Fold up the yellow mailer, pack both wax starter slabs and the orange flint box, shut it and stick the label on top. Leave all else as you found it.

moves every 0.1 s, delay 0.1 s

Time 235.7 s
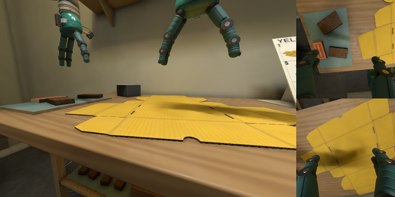C507 R527482311500600500413500549126t500425646i512574647m488574647e586436268 L433478346500600499588499452126t500575645i512426647m488426647e383445296 E529508

hold
R500497500e500503502 L500497500
R500490500e500507505 L500490500e500499503
R500482499501500500500e498505506 L500482499501500499500e500494504
R500475499501500499500e496499505 L500475499e501488503
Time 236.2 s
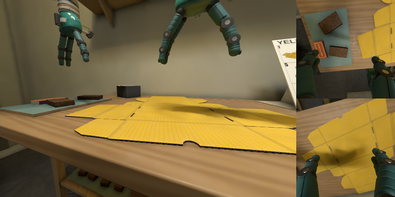C507 R527481311500600500413500549126t500425646i512574647m488574647e586439268 L433477345501600500588499452126t500575645i512426647m488426647e383447296 E529508

R499473499e493494503 L500474499e502484503
R499477500e494492501 L500478500e502483502
R500482500e496490500 L500482500e500482499
R501484500e497490499 L500483500e499481498
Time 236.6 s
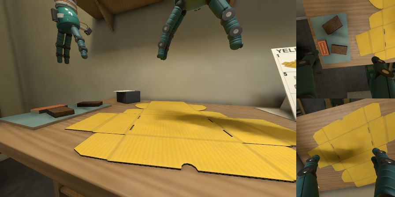C507 R526479310501600501413500549126t500425646i512574647m488574647e583446269 L432475344501600500588499452126t500575645i512426647m488426647e383448296 E529508

R500481500e495489498 L500480500e500478498
R500481500e494489498 L500481500e500475497
R500485500e494491497 L501485500e499473495
R500492501e495495496 L501491501e499472494
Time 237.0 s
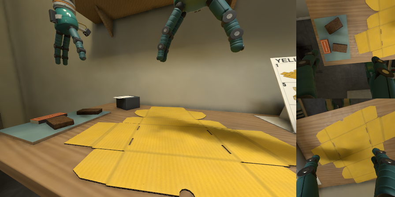C507 R526481309501600501413500549126t500425646i512574647m488574647e581451267 L432477343501600500588499453126t500575645i512426647m488426647e383450294 E529508

R501500502499500501500e496504499 L501499502499500501500e500484497
hold
hold
R499496500
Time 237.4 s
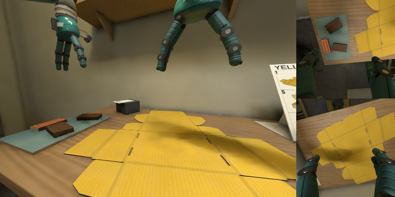C507 R526486309500600499413500549126t500425646i512574647m488574647e579457266 L432481343500600499588500453126t500575645i512426647m488426647e382447292 E529508

R499498499
E497501
L500500500 E479507
E449516
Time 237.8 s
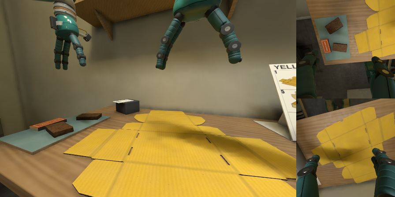C508 R524486309500600500412500547126t500425646i512574647m488574647e578456268 L429481341500600499589500455126t500575645i512426647m488426647e381447290 E528509

E419525
E404529
E409528
E435520
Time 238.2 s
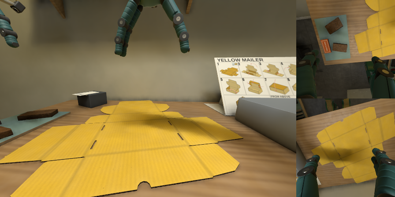C513 R498483312500600500401500517126t500425646i512574647m488574647e562454289 L397479314500600500599500484126t500575645i512426647m488426647e368445250 E510514

hold
hold
hold
hold
